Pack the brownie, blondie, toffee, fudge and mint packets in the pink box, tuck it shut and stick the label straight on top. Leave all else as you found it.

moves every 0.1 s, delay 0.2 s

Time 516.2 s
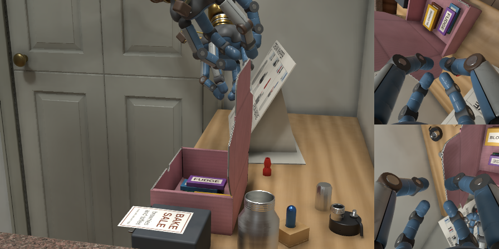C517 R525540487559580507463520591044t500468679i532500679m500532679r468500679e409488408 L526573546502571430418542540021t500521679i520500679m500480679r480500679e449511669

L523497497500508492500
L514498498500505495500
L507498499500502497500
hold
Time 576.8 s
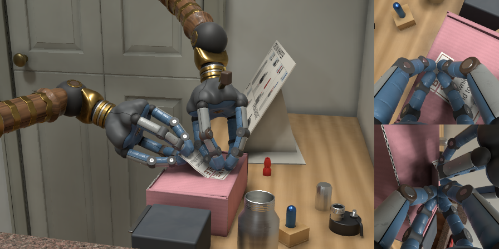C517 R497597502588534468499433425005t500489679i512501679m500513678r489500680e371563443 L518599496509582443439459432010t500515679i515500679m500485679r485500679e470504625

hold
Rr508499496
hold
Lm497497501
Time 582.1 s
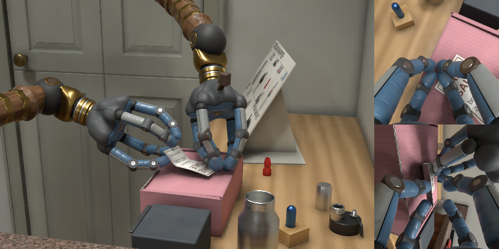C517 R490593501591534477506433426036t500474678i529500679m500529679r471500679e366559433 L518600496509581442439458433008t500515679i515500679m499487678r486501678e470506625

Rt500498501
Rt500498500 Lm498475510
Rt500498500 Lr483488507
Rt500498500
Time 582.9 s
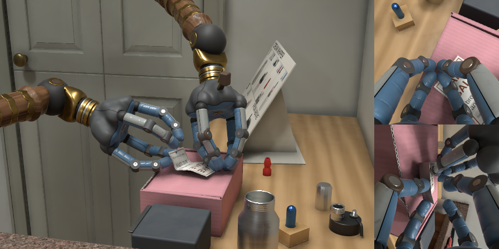C517 R490594502591534476505433425039t500471679i529500679m500529679r471500679e367560434 L518600496509581442439458433009t500515679i515500679m499486678r486500679e470506625

R500500500
Lm499473510
Lm500473510
hold
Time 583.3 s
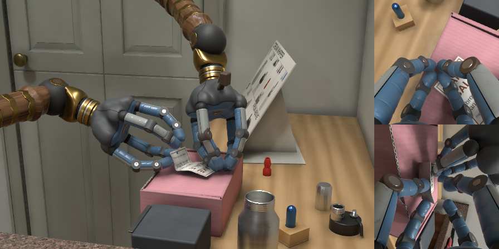C517 R491594502591534476505434425039t500471679i529500679m500529679r471500679e367560435 L518600496509581442439458433009t500515679i515500679m499486678r486500679e470506625

R499500498 Lr482488507
R498500496500499500500 Lm500472510
R497500494500498500500
R496500493500498500500t500501500 Lm501472510
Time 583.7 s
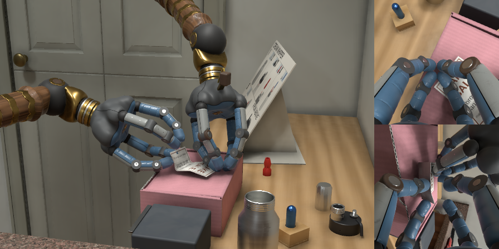C517 R491594501591534476505433425039t500470679i529500679m500529679r471500679e367560434 L518600496509581442439458433009t500515679i515500679m499486678r486500678e470506625

R495499493500498500500
R496499493500498500500t500502500 Lm501471510
R497500495
R498500496500499501500t500502500
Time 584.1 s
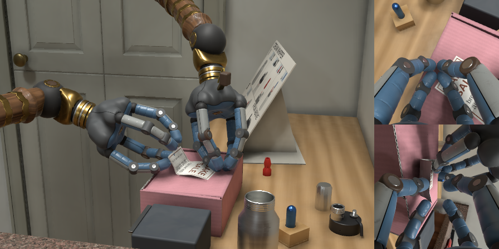C517 R489594499592534478507433426040t500469679i529500679m500529679r471500679e365557430 L518600496509581442439458432009t500515679i515500679m499486678r486500679e470506625

R499500497t500502499 Lm502471510
hold
hold
Lm502470511
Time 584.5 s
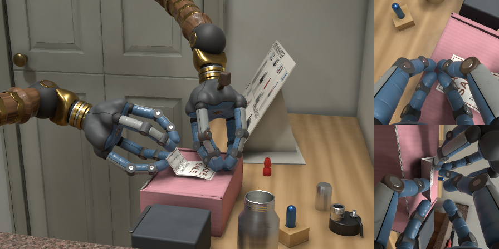C517 R488594497592535480509434426039t500471680i529500679m500529679r471500679e364556427 L518600496509581442439458432009t500515679i515500679m499486678r486500678e470506625

Lr481489508
L500507502
L500502502
L501499502
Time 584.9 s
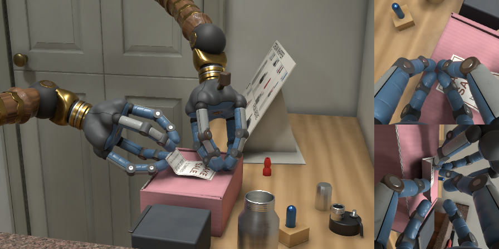C517 R488594497592535480509434426038t500471679i529500679m500529679r471500679e364556427 L518600496509581442439458432009t500515679i515500679m499486678r486500679e470506625

L501496502e502495498
L501495503m499479506r486494504e502494499
L500494503m498485504r490495502
L500496502m498492502r495496500
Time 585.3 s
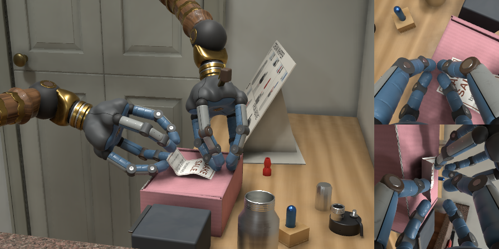C517 R488594497592535480509434426039t500471679i529500679m500529679r471500679e364556427 L518597495509581442439459432021t500515679i515500679m503474684r478494683e471504625

Lm497498500r501501499
Lm497504498r505504498
Lm497507497r507506497
Rt500500499 L498499501m498512496r508505497
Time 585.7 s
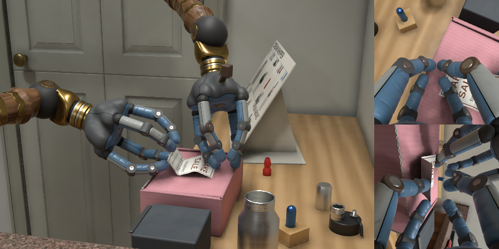C517 R488594497592535480509434426039t500471679i529500679m500529679r471500679e364556427 L519596496509582443439459432029t500515679i515500679m502466687r471490684e471502626

Lm500514495r508502497
Lm501513495r508503497
Lr507504497
L500499500r505504498
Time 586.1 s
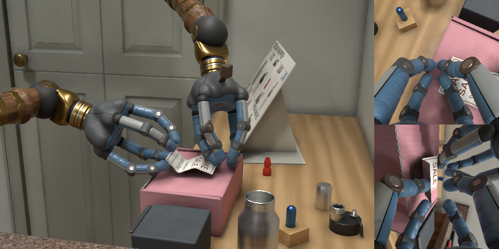C517 R488594497592535480509434426038t500471678i529500679m500529679r471500679e364556427 L518596496509582443439459432018t500515679i515500679m499477683r480496681e471502626

R500499501t500499501 L500500501r504503499
R500499502 L501500501
R500500502 L502501501
R501500502 L503501502
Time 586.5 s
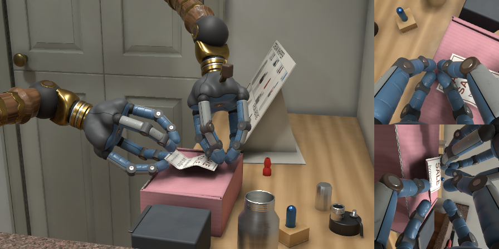C517 R488594497592535480509434426038t500471678i529500679m500529679r471500679e364556427 L519596496509582443439459432010t500515679i515500679m500485679r486500678e471502626

R502499502 L503501502r500501500
R501499502 L503501502r499500500
R500500502 L502501502
R500500502 Lr498500501
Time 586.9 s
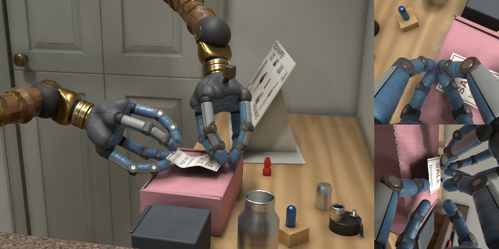C517 R489594498592535480509434426039t500470679i529500679m500529679r471500679e365556428 L520596497509582443439459432010t500515679i515500679m500485679r487501678e471503625

hold
L499499500r498500501
hold
Lr499499500
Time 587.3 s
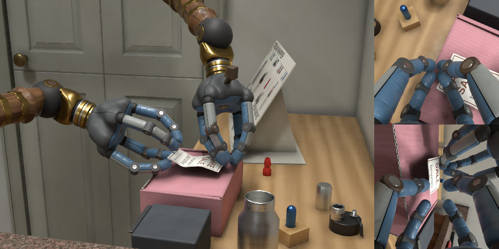C517 R490594498592535480509434426039t500470679i529500679m500529679r471500679e365557428 L521597497509582443439459432010t500515679i515500679m500485679r486501679e471503625

hold
hold
hold
hold
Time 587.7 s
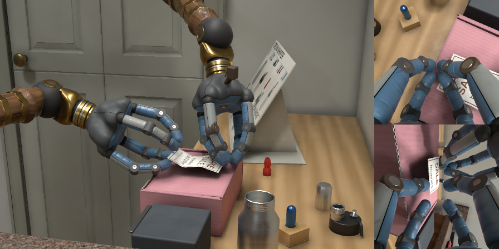C517 R490594498592535480509434426039t500470679i529500679m500529679r471500679e365557428 L521597497509582443439459432010t500515679i515500679m500485679r485500679e471503625

R498499500t500501501 L499499501
hold
R498499500t500501500 L498499501
hold
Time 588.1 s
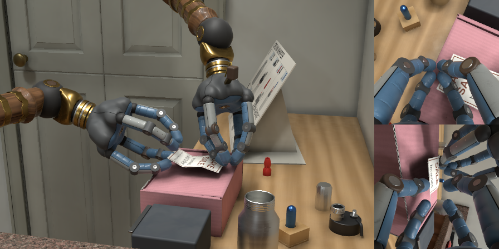C517 R490594498592535480509434426039t500470679i529500679m500529679r471500679e365557428 L521597497509582443439459432010t500515679i515500679m500485679r485500679e471503625

hold
hold
L499502501
L499505502
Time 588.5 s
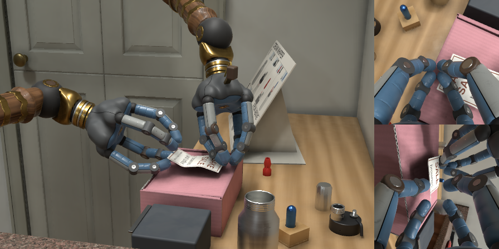C517 R489594498592535480509434426039t500471679i529500679m500529679r471500679e365557428 L521597497509582443439459432010t500515679i515500679m500485679r485500679e471503625

R499499501 L499506502
Rt500500499 L499506502r499500501
L499506501
L499505501
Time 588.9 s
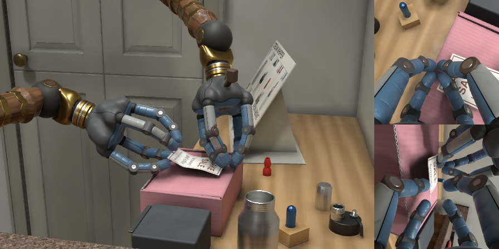C517 R489594499592535480509434426039t500471679i529500679m500529679r471500679e365557428 L521599498509582443439459432010t500515679i515500679m500485679r485500679e470505625

L499506501
L499506501m498497501e500502495
Rt500502499 Lm497496502r496496502
Lm496495503
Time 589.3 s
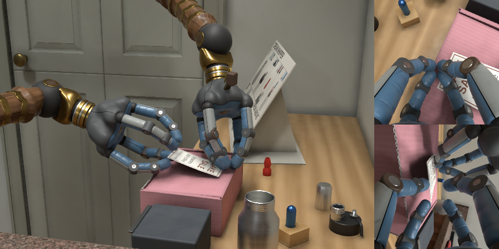C517 R490594499592535480509434426040t500470679i529500679m500529679r471500679e365557429 L521600498509581443439459432007t500515679i515500679m502488677r487503678e470506625

Lm495494503r495494503
Rt500502499 Lr494494503
Rt500501499i502500500m500502500r499500500 Lm494493504r494493504
R497499499 Lm494492504r493493504
R495499499 Lr493492504
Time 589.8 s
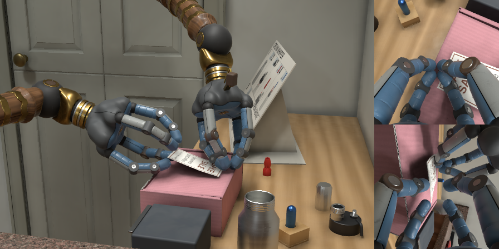C517 R489594499592535480509434426040t500470679i529500679m500529679r471500679e365557429 L521601498509581443439459432007t500515679i516501679m502488677r488503677e470505625

R493499499r499500500 Lm493491505r492492504
R492499499 Lr492491504
R493499498t500500501 Lm493490505
R495500499t500499501 L499506500m493490505r491491504
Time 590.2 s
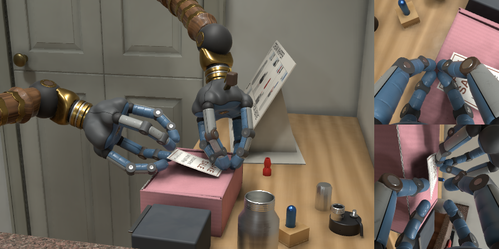C517 R488594498592535480509434426041t500470678i531500679m500531679r470500679e364556428 L521600498509581443439459432007t500515679i515500679m502488678r487502678e470505625

R495500499 Lr491490504
R495500499e501498496 Lm492489505
R495499500
R495499501 Lm492488505r491489504
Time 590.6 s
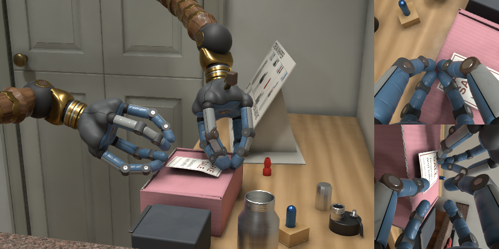C517 R485594498592535480509434426042t500470679i531500679m500531679r469500679e363556427 L521600498509581442439459432008t500515679i515500679m501488678r487502678e470505625

R495500502 Lr490489504
R496500502 Lm492488505r490489504
Lm492488505r490489504
R499499500 Lm492487505r490488504
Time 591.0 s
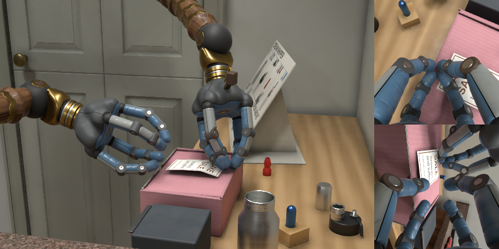C517 R483594498592535480509434426042t500470679i531500679m500531679r469500679e363555426 L521600498509581442439459433008t500515679i515500679m501487678r486501678e470505625

hold
hold
Lm492487506
hold
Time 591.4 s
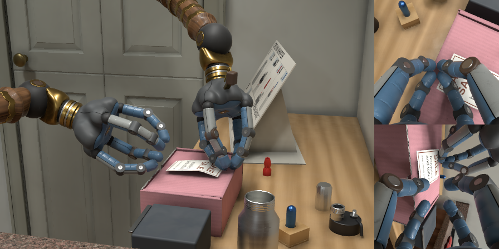C517 R483594498592535480509434426042t500470679i531500679m500531679r469500679e362556426 L521600498509581442439459433009t500515679i515500679m500486678r486501678e470505625

hold
hold
Lr490488504
Lm492486506
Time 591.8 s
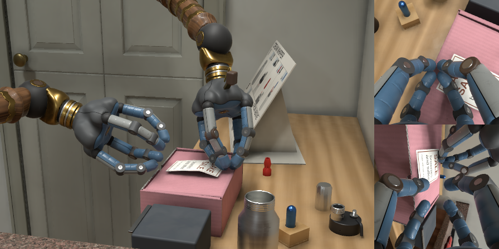C517 R483594498592535480509434426042t500470679i531500679m500531679r469500679e362556426 L521600498509581442439459433009t500515679i515500679m500486678r486500678e470505625

Lr489488505
hold
hold
Lm492486507
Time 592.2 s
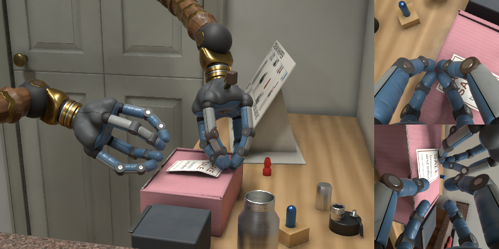C517 R483594498592535480509434426042t500470679i531500679m500531679r469500679e362556426 L521600498509581442439459433009t500515679i515500679m500486678r486500678e470505625

hold
hold
Lm492485506
hold
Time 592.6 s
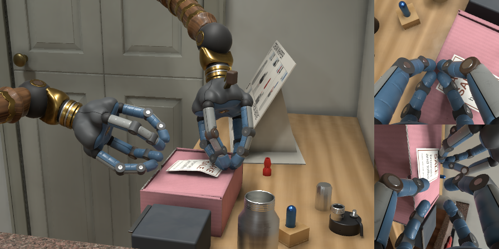C517 R483594498592535480509434426042t500470679i531500679m500531679r469500679e362556426 L521600498509581442439459433009t500515679i515500679m500486679r486500679e470505625

hold
hold
Lm492484506
hold
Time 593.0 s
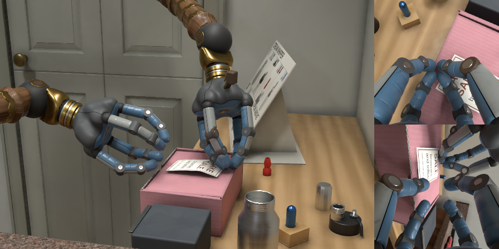C517 R483594498592535480509434426042t500470679i531500679m500531679r469500679e362556426 L521600498509581442439459433009t500515679i515500679m500486679r486500679e470505625

Lm493484506r488489504
hold
hold
hold
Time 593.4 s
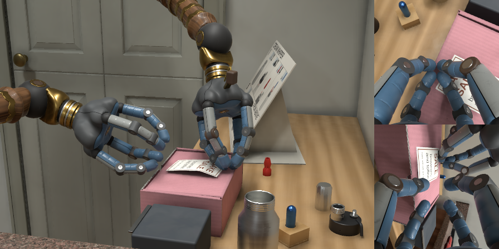C517 R483594498592535480509434426042t500470679i531500679m500531679r469500679e362556426 L521600498509581442439459433009t500515679i515500679m500486679r485499679e470505625

Lr489490505
hold
hold
Lm493483506r488490505
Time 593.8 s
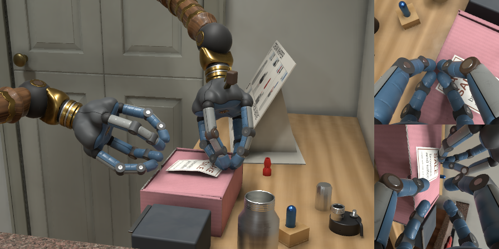C517 R483594498592535480509434426042t500470679i531500679m500531679r469500679e362556426 L521600498509581442439459433009t500515679i515500679m500486678r485499678e470505625

hold
Lm493483507
hold
Lr488491506
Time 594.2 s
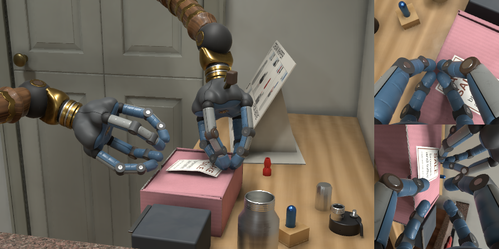C517 R483594498592535480509434426042t500470679i531500679m500531679r469500679e362556426 L521600498509581442439459433010t500515679i515500679m500485678r486499678e470505625

hold
Lr488492506
hold
hold
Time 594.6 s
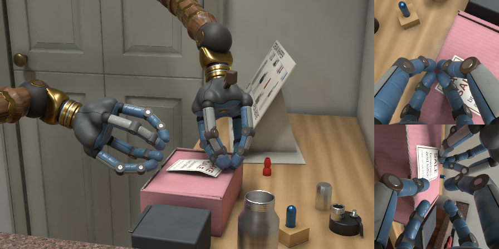C517 R483594498592535480509434426042t500470679i531500679m500531679r469500679e362556426 L521600498509581442439459433010t500515679i515500679m500485679r486499679e470505625

Lr487493505
hold
Lm493484507
Lr487493505
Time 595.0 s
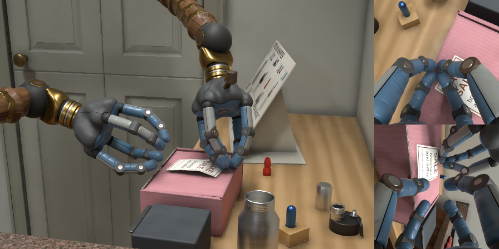C517 R483594498592535480509434426042t500470679i531500679m500531679r469500679e362556426 L521600498509581442439458433010t500515679i515500679m500485679r486499679e470505625

hold
Lr486493506
hold
hold
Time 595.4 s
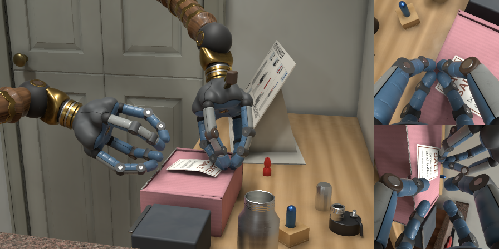C517 R483594498592535480509434426042t500470679i531500679m500531679r469500679e362556426 L521600498509581442439459433009t500515679i515500679m500486679r486499679e470505625

Lm494483507r486493506
hold
Rt500504500i497500500m500496500r504500500 Lm494482507r486494506
R503499501501500503500t500509500i491500500m500490500r509500500 L499507502501499500500
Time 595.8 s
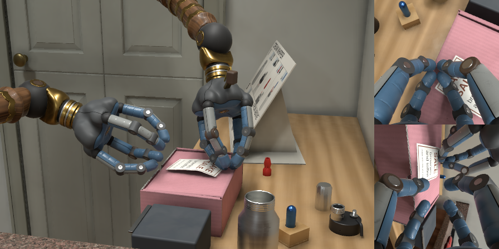C517 R483594498592535480509434426042t500470679i531500679m500531679r469500679e362556426 L521600498509581442439459433009t500515679i515500679m500486679r486499679e470505625

R506498501502501506500t500512500i488500500m500487500r512500500 L499506502501498500500
R510497501503502510500t500512500i488500500m500487500r513500500 L499505502501496500500
R513495501503502513500t500504498i495500497m500494497r506500497 L499505502501495500500
R515494502503502515500t500513493i482500490m500481490r518500490e521499509 L498505503500494500500
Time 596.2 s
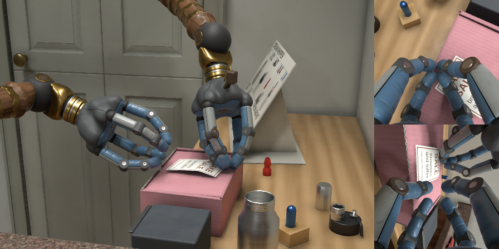C517 R485594498589541480512436424023t500479679i523500679m500522680r478500679e363556426 L521599498510581442440459431010t500515679i515500679m499485679r485499679e470505625

R515495502504502516500t500502500i496500500m500497500r503500500e525498511 L498506503500494500500r487495505
R516497502504502515500t500507497i490500496m500490495r510500496e525498512 L499506503501494500500m496484506
R517499502503502512500t500506497i492500496m500491495r509500495e525497512 L499506503501495501500r488496504
R517501501502501509500t500498502i502500502m500503502r498500502 L499506503501497501500m497484506
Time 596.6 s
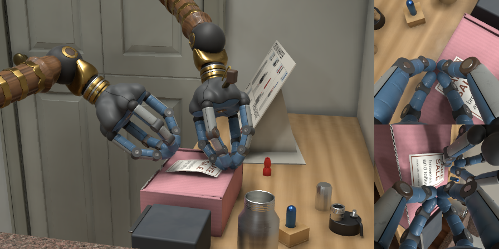C517 R491592498577561480523444420006t500487677i513500676m500512677r487500677e372556430 L521599498515581443446458427011t500515679i515500679m499484679r484499680e470504626

R517503500502501506500t500499501i501500501m500500501r499500501
R515505499
R512506499t500499500i501500501m500502501r498500501 Lr489496505
Rt500499501 Lm497484506r489497505
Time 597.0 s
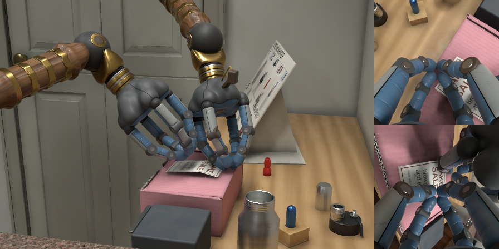C517 R499594498568571480528450418007t500486678i514500677m500513678r487500678e381555435 L522599498517581444449458425010t500515679i515500679m499485679r484499679e470504627

R501500500i502500502 Lr490497505
hold
Lm498484506
hold
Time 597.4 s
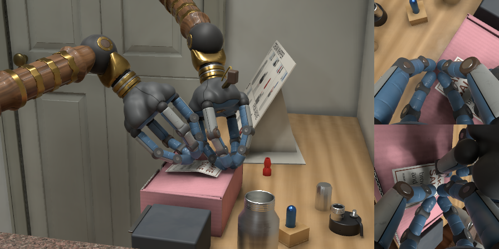C517 R501595498568570481528450418010t500485679i515500679m500514679r485500678e382555436 L522599498516581444449458425010t500515679i515500679m499485679r484499679e470504627

Lr490497504
Ri500501500 Lm498485506
hold
hold
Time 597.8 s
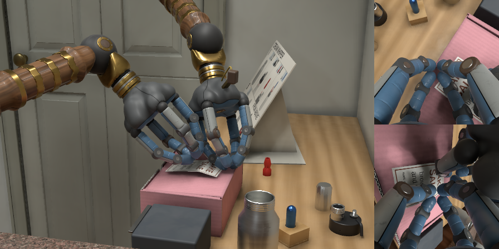C517 R501595498568570481528450418010t500485679i515500679m500515679r485500678e382555436 L521599498516581444449458425011t500515679i515500679m500484679r485500679e470504627

Lr490497504
hold
Lr491497504
Lm497486507
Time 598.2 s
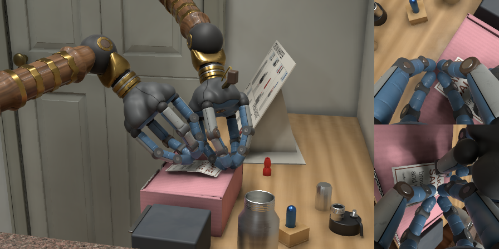C517 R501595498568570481528450418010t500485679i515501679m500515679r485500678e382555436 L521599498516581444449458425010t500515679i515500679m500485679r485500679e470504627

hold
R498502500i499499500
R497504499
R496506498e500499498
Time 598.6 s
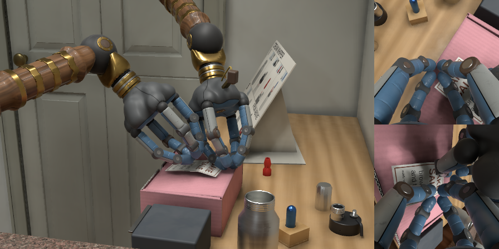C517 R501595498568570481528450418010t500485679i515501679m500515679r485500678e382555436 L521599498516581444449458425010t500515679i515500679m500485679r484500679e470504627

R497507498 Lr492497504
R498506498 Lm498485506
R499504498
R499502497
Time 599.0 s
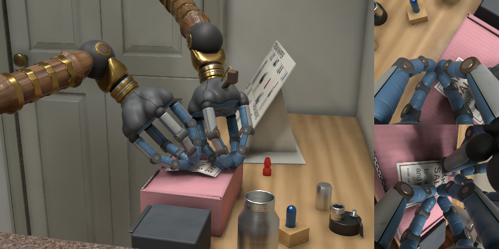C517 R500598498568570481528450418010t500485679i514500679m500515679r485500678e381555435 L521599498517581444449458425009t500515679i515500679m500486679r484500679e470504627

R498501497 L499505501r492497504
R498502498
R499504499 Lm497484506
R500505499
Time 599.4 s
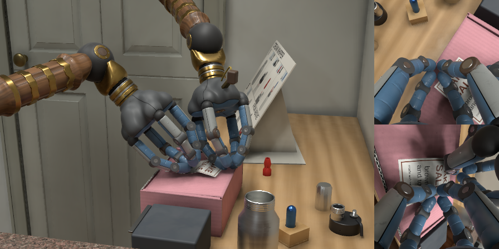C517 R500599496568570481528450418009t500486679i514500679m500515679r485500678e380555435 L521599498517581444449458425010t500515679i515500679m500486679r485500679e470504627

R500506499t500498501 Lm497484505
R500506499499500501500
Rt500496502
Rt500495503r498498502 Lm496486506r492497504
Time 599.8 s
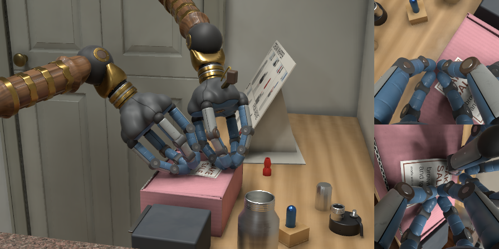C517 R500600496568570481528450418007t500489677i514500679m500515679r487501678e379556435 L521600498517581444449458425010t500515679i515500679m501485679r485500679e470504627

Rt500494503
R500503498500500500500t500493504r497498502 Lr491498503
Rt500492504r497497502 L500503502m496487506
R500504499t500492504r496497502 L499502502
Rt500491504 L499500502
